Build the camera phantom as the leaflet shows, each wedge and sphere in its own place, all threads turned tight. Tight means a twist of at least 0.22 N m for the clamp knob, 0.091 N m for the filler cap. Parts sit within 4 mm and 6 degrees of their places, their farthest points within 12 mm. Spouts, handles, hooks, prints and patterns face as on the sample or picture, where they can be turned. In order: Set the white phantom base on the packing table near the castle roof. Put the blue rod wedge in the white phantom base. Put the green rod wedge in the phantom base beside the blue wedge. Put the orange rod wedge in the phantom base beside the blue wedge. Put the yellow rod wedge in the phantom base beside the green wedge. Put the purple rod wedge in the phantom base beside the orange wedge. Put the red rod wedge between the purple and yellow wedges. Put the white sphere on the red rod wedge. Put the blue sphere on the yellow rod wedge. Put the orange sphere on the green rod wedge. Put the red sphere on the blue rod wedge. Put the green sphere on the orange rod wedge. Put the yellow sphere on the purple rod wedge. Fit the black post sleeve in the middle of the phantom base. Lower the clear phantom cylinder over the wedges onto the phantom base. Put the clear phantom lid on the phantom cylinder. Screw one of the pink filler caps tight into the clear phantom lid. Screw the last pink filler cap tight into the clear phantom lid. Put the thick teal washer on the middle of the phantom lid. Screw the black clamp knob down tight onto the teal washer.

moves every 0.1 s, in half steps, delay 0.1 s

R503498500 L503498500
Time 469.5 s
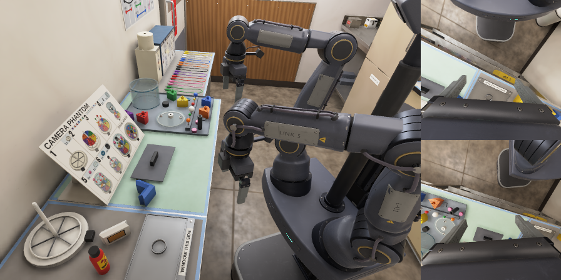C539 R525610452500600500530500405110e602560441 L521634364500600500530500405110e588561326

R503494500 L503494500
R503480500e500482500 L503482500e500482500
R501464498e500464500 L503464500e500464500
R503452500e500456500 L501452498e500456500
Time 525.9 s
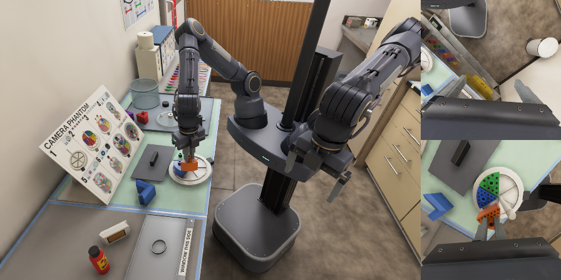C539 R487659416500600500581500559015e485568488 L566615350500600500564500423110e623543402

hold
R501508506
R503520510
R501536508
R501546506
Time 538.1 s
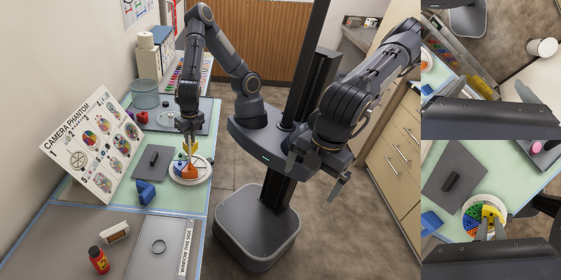C539 R486660441500600500578500563015e493558506 L566615350500600500564500423110e623543402

R500548503
R500544503
R502532501
R502522501
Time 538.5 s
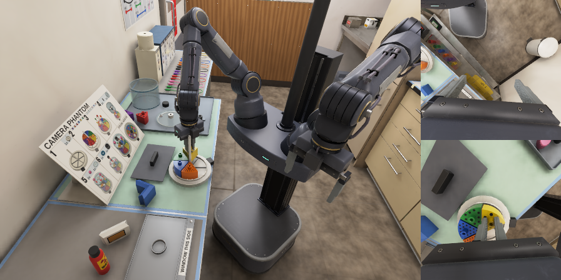C539 R486669441500600500578500562015e488562502 L566615350500600500564500423110e623543402

R502516501
hold
R502502501
hold
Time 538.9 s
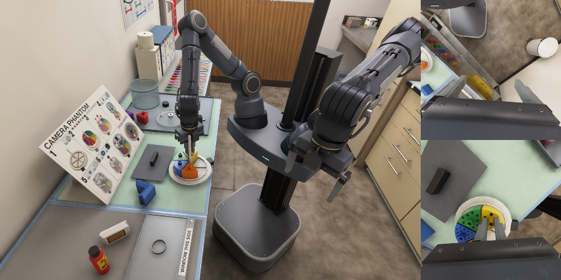C539 R486673441500600500578500562015e487563500 L566615350500600500564500423110e623543402

hold
R502502501500500500511
hold
hold
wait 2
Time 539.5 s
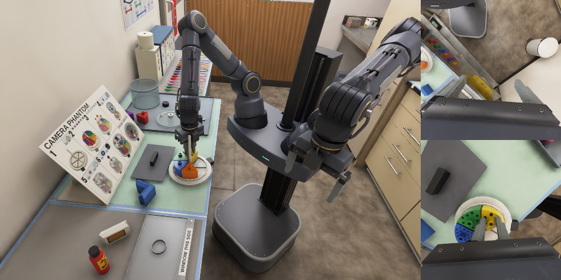C539 R486673441500600500578500562026e487563500 L566616350500600500564500423110e623543402

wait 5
R500500503
hold
hold
hold
R502488501
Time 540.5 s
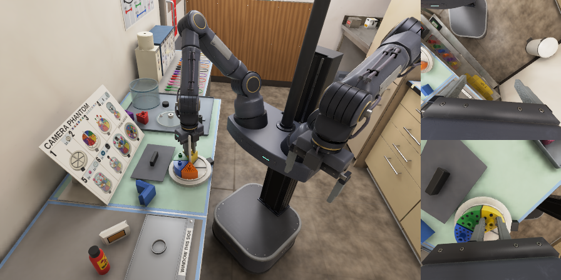C539 R486674441500600500578500562026e487563500 L566615350500600500564500423110e623543402

R500476503500500500512
R498466503500502500500
R496464509500504500500
R485474523500512500500
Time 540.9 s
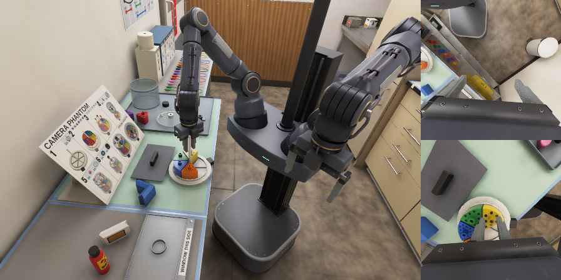C539 R485668441500600500579500562026e489561502 L566615350500600500564500423110e623543402

R471486541500522500500
R454494560500534500500
R438494578500544500500e515490552
R428494591500550500500e519490555
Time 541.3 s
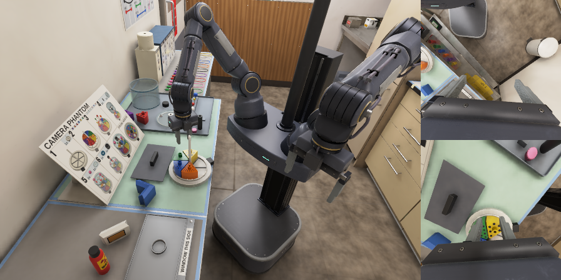C539 R478665451500600500589500545038e493558509 L566615350500600500564500423110e623543402

R422492599500556500500e522490550
R419492602500558500500
R419492602502558501500
R421492603502558501500
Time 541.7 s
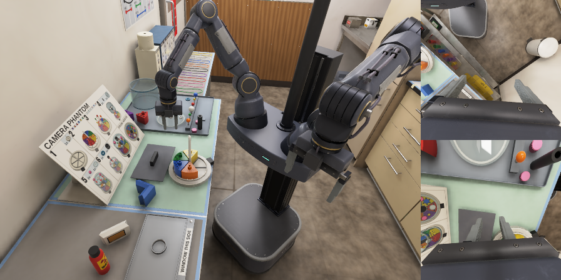C539 R460664473500600500600500504038e497556520 L566615350500600500564500423110e623543402

R422492599500556500500
R416492600500558500500
R415494594502556501500
R406494587502560501500
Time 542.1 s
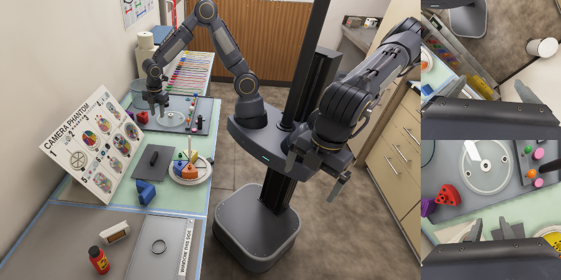C539 R440662498500600500590500456038e497558526 L566615350500600500564500423110e623543402

R399492576502560501500
R390492562502558501500e446552504
R385492551500558503500
R391494540499552502500
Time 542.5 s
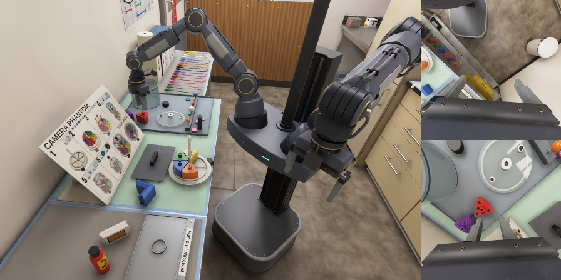C539 R420661511501600500566500425038e489565527 L566615350500600500564500423110e623543402

R403492531499546502500
R426494521502536501500
R447500513502524501500
R470514507500514503500
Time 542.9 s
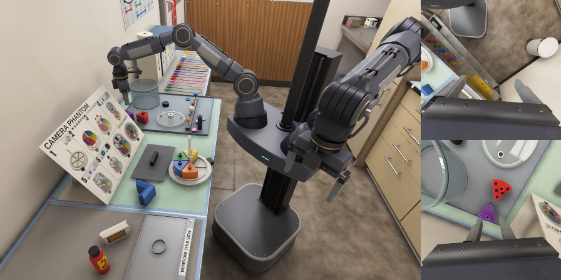C539 R400660517501600500539500408038e477580524 L566615350500600500564500423110e623543402

R489528504
R498530503
R502522501
R503510500
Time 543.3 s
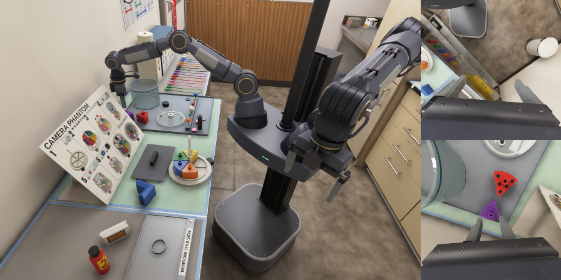C539 R397667518500600500535500406038e473586523 L566615350500600500564500423110e623543402

R503504500
hold
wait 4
R504496498
hold
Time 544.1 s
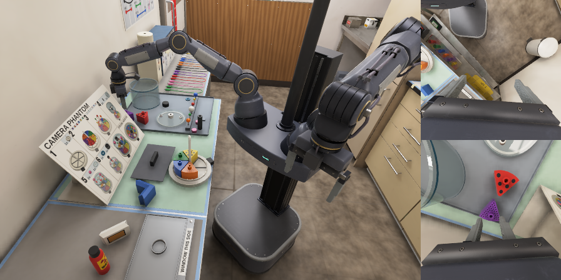C539 R397667518500600500536500407038e473586523 L566615350500600500564500423110e623543402

hold
hold
R503506500500502500489
R503516500
R503530500500502500500
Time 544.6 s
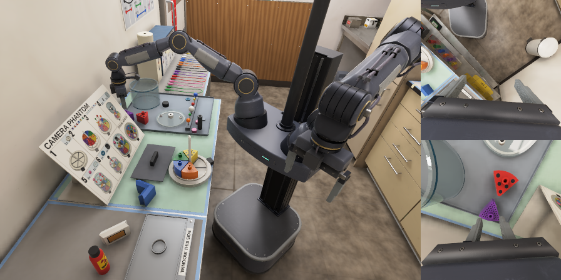C539 R398668518500600500535500406038e473586523 L566615350500600500564500423110e623543402

R504538501500502500500
R504532501500502500500
R503522500
hold
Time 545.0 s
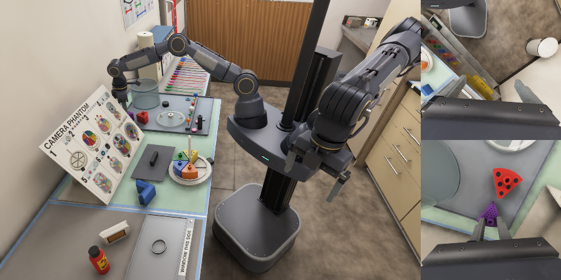C539 R398675518500600500534500406027e471589523 L566615350500600500564500423110e623543402

hold
R502496501500500500473
hold
hold
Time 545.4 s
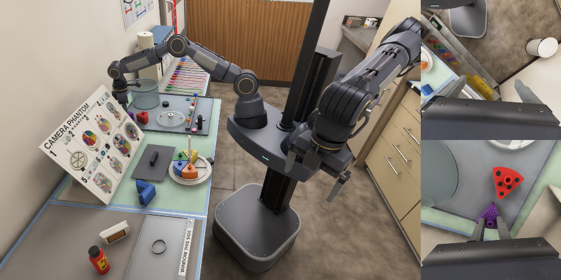C539 R398677518500600500533500406027e471590523 L566615350500600500564500423110e623543402

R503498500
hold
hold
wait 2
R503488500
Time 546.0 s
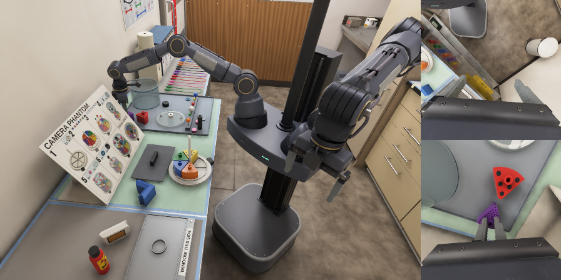C539 R398677518500600500534500406014e471590523 L566615350500600500564500423110e623543402

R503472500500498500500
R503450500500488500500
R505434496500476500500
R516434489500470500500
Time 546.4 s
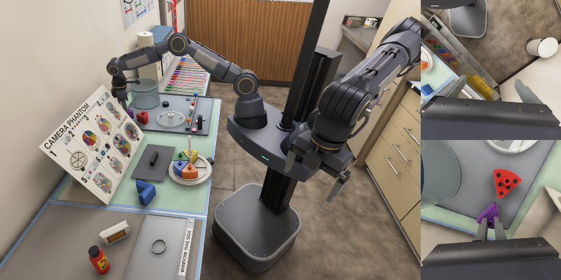C539 R398671518501600500537500407014e472588523 L566615350500600500564500423110e623543402

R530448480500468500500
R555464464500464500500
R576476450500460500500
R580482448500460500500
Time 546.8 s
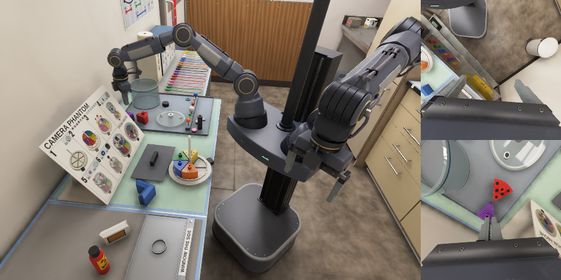C539 R404660513500600500559500419000e478577524 L566615350500600500564500423110e623543402

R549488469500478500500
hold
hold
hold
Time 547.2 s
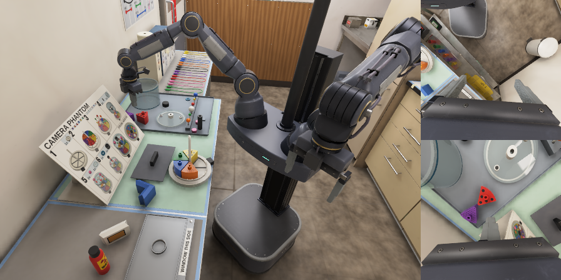C539 R415658506500600501573501431000e485569524 L566615350500600500564500423110e623543402

hold
R498500503500508500538
R492502507500516500500
R484504511500532500500
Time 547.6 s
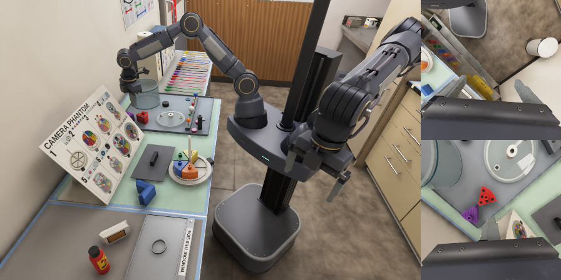C539 R414658506500600500571500429000e484569524 L566615350500600500564500423110e623543402

R475506516499548502500
R465512523499564502500
R458516528500576500500
R459514527500574500500
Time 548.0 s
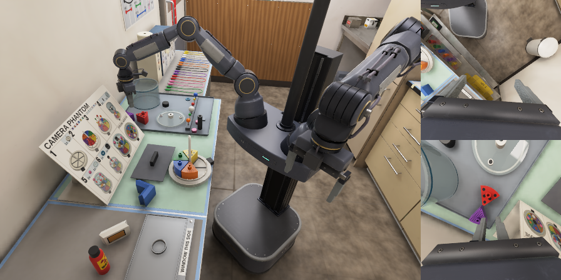C539 R408660510500600500542500409028e481573522 L566615350500600500564500423110e623543402

R465512523500566500500
R473512519500550500500
R482514514502536501500
R491518508500520503500
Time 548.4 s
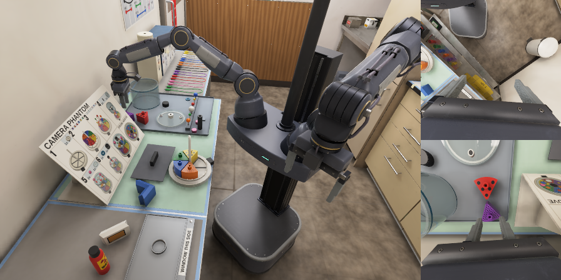C539 R400664515501600500492500400038e474582519 L566615350500600500564500423110e623543402

R498516503499508502500
R502512501
hold
R503500500
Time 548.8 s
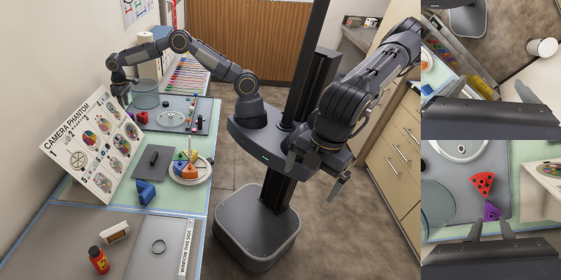C539 R399667516500600500485500401038e473584520 L566615350500600500564500423110e623543402

hold
hold
R503506500500500500489
R504516498
R504528498
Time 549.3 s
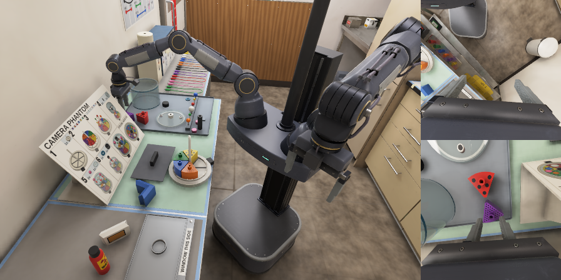C539 R399669516500600500485500401038e473584520 L566615350500600500564500423110e623543402

R501534498502498501500
R503530500
R503520500
R503508500
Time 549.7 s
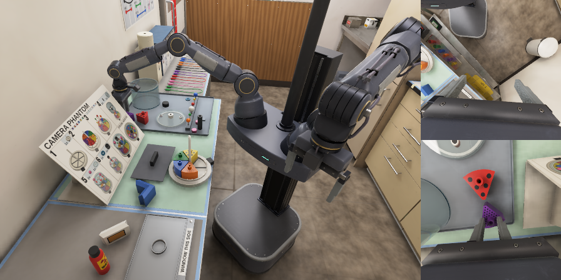C539 R399676515500600500486500401027e472587519 L566615350500600500564500423110e623543402

R503502500
hold
R502498501500500500473
hold
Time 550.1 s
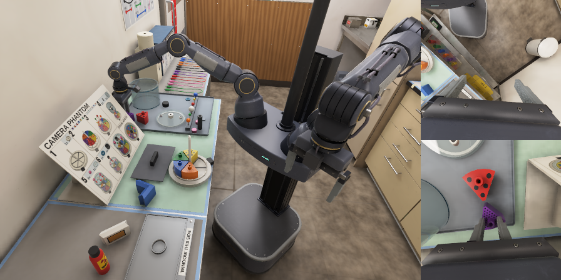C539 R399677515500600500486500401027e471588519 L566615350500600500564500423110e623543402

hold
hold
hold
hold
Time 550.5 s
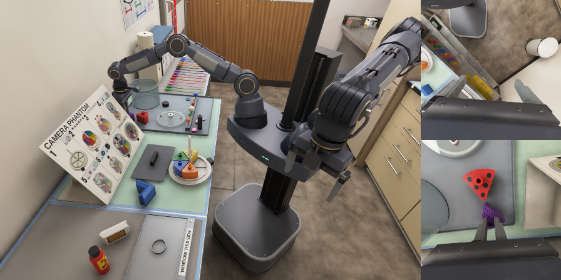C539 R399677515500600500486500401015e471588519 L566615350500600500564500423110e623543402

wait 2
R503486500
R503470500500498500500
R503446500500488500500
R504424498500476500500
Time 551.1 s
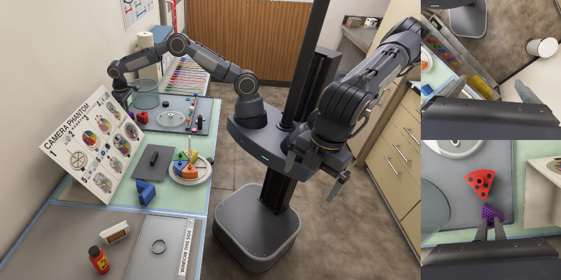C539 R399673516500600500488500401014e473585519 L566615350500600500564500423110e623543402

R509412494500466500500
R519408489500460500500
R538430476500460500500
R559450462500460500500
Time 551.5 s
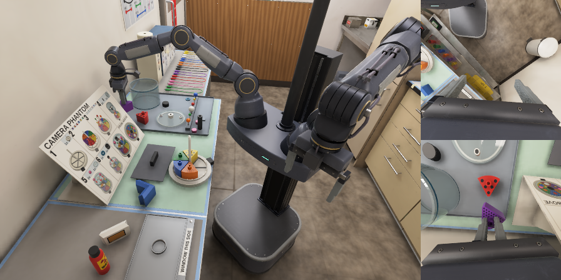C539 R401655514500600500514500401014e479575520 L566615350500600500564500423110e623543402

R584466446500456500500e557432511
R600476435498454499500
R608482429498452499500
R613482425500450500500
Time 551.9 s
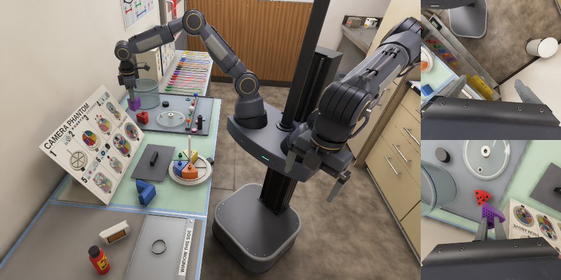C539 R417649503500600500542500409014e489564521 L566615350500600500564500423110e623543402

R617482423500448500500
R614482426501448498500
R616482425500448497500
R612482427498450499500
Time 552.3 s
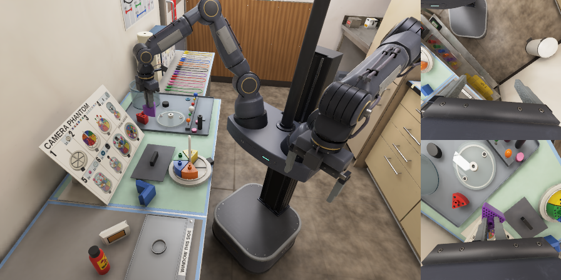C539 R441645486499600501574501433014e503553521 L566615350500600500564500423110e623543402

R614482424498450499500
R612482427501450498500
R614482424501448498500
R610482426498450499500
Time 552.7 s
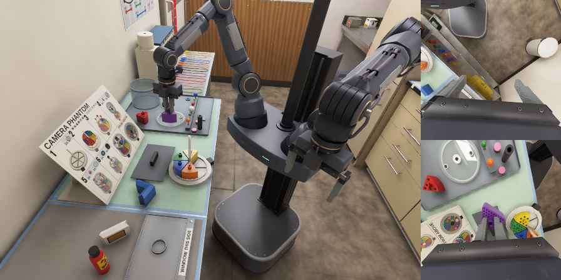C539 R469641467499600501595501470014e513547521 L566615350500600500564500423110e623543402

R613482425498450499500
R611482424500450500500
R593484425501454498500
R572486422500456497500e459512458
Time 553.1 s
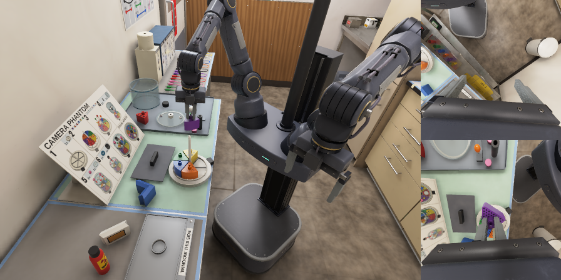C539 R489638452499600500600501503014e514546519 L566615350500600500564500423110e623543402

R540486415498458499500
R513488411498460499500
R498502420498462499500
R494522435500462500500
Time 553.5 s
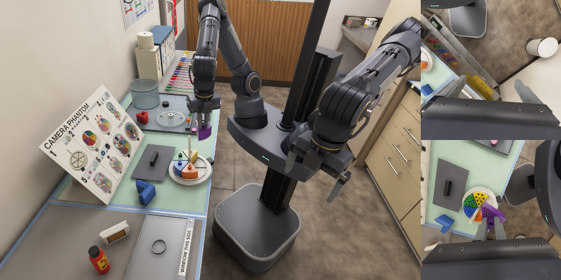C539 R499636431500600501592500539014e501551503 L566616350500600500564500423110e623543402

R494548458499462502500
R497572478497462500500
R498580493498466499500
R499574502500474500500
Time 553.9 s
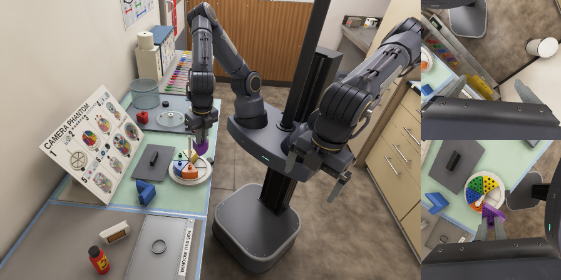C539 R498648423500600500577500563014e493558494 L566616350500600500564500423110e623543402

R500554503500484500500
R502530504
R500514503
R500504503
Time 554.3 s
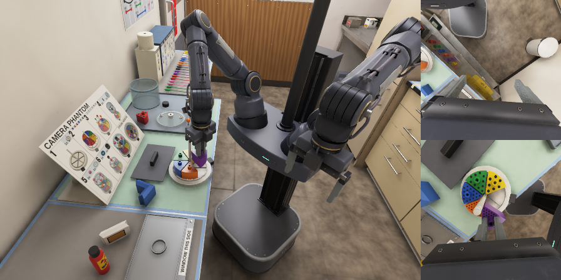C539 R498659423500600500571499571014e490561491 L566615350500600500564500423110e623543402

hold
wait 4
R500500503
R499500504
hold
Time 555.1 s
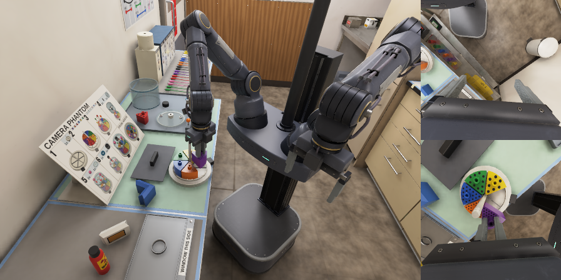C539 R497659423500600500571499571014e490561491 L566616350500600500564500423110e623543402

hold
hold
R500500503499504502500
R500504503499508502500
R498510503500510500500
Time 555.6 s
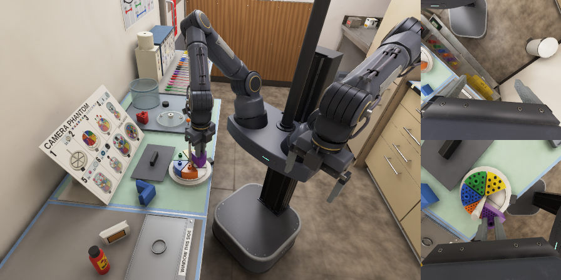C539 R497660423500600500572500569014e490561491 L566615350500600500564500423110e623543402

R498516503500510500500
R498532503500508500500
R500544503
R502542501
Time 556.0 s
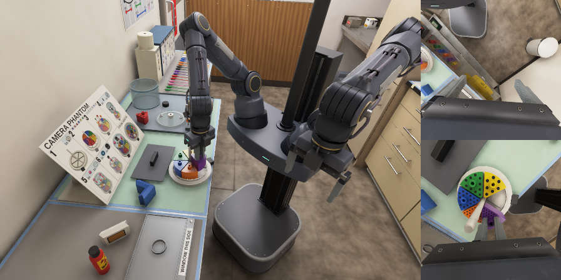C539 R497666424500600500576500565014e490563489 L566615350500600500564500423110e623543402

R502534501
R502524501
R500516503
hold
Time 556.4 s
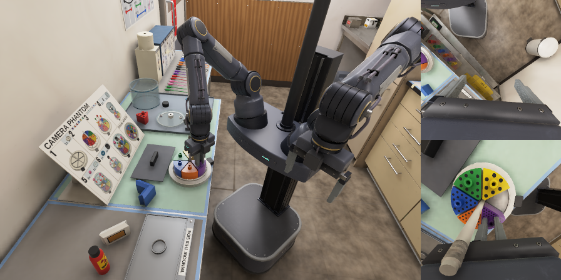C539 R497673424500600500576500565014e487566485 L566615350500600500564500423110e623543402

hold
hold
R500500503500500500512
hold
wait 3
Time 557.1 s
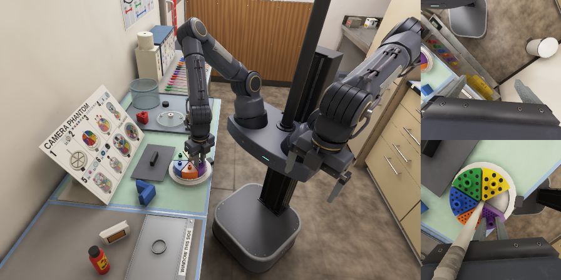C539 R497673424500600500576500564026e487566485 L566616350500600500564500423110e623543402

hold
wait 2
R502488501e498502506
R502474501500502500500
R500454503500510500500
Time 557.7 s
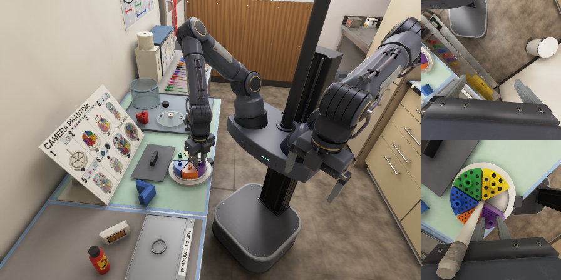C539 R497671424500600500577500564026e487566486 L566616350500600500564500423110e623543402

R504438505500518500512
R507444518500522500500
R510458533500524500500
R516476558500528500500
